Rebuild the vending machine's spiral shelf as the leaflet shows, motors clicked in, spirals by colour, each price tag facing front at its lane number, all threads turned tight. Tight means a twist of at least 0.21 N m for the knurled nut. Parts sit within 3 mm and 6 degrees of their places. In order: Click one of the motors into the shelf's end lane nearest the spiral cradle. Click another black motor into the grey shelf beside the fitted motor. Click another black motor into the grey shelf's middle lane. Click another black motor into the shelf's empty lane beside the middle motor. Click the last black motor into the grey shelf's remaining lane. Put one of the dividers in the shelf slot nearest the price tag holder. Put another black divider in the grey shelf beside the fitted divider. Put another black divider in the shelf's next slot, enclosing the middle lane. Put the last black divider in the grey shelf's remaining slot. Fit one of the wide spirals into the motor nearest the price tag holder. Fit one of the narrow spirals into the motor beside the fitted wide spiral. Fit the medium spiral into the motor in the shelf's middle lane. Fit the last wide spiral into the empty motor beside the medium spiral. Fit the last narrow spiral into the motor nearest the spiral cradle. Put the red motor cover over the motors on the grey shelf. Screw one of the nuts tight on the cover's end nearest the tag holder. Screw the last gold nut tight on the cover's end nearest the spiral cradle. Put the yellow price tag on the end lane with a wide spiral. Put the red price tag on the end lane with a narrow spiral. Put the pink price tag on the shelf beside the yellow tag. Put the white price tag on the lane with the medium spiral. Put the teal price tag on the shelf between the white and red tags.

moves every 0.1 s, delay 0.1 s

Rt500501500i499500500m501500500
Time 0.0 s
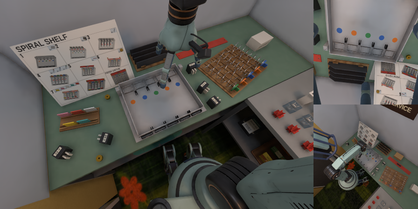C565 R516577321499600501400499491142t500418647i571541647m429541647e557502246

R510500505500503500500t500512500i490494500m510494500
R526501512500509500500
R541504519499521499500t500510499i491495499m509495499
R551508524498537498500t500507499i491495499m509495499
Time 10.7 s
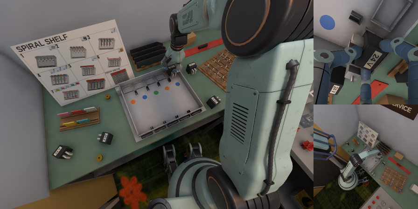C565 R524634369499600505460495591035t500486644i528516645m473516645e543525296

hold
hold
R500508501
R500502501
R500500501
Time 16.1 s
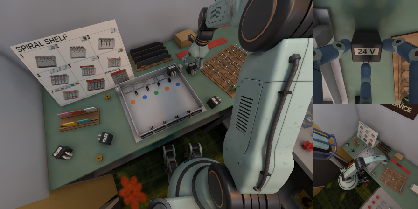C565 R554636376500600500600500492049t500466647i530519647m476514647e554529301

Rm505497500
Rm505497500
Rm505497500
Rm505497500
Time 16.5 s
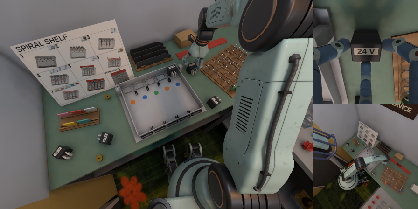C565 R554636376500600500600500492044t500465647i530518647m483510647e554529301

Rm505497500
Rt500505499i493495498m507496497
Rt500517494i479487491m520489487
Rt500528489i467480482m529483476
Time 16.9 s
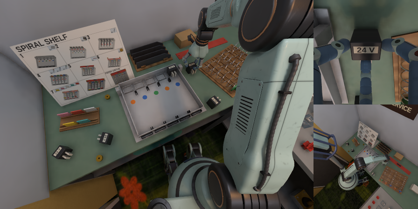C565 R554636376500600500600500492039t500466647i529517647m486508647e554529301

Rt500530486i464479478m531482473
Rm530483476
hold
Rt500528487m529483476
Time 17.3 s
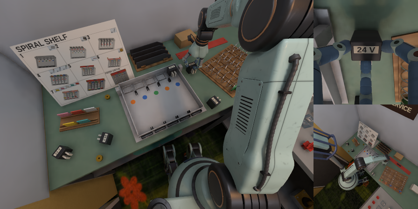C565 R554636376500600500600500492035t500469645i527517646m489507644e554529301

hold
hold
R500490500
R499477500500502500500
R497464500500509499500
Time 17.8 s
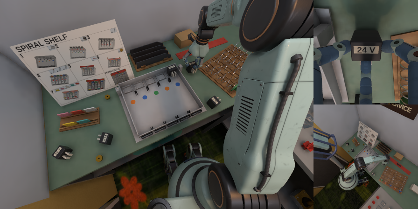C565 R554631376500600500600500491035t500469645i527517646m489507644e554528299

R492457501500515499500
R481457502500518500500i466477478m529483477
R471462502500519500500
R468475501500515500500
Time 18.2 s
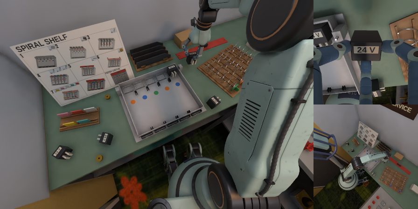C565 R546613376501600500594499466035t500469645i527517646m489507644e551523294

R472488501500509500500
R484496501500504500500
hold
hold
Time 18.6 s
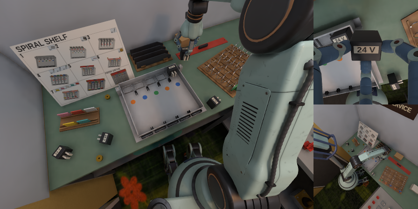C565 R539610377501600500591499458035t500469645i527517646m489507644e549523294

R500500500m528484478
B500500501
B499498509
B497493525
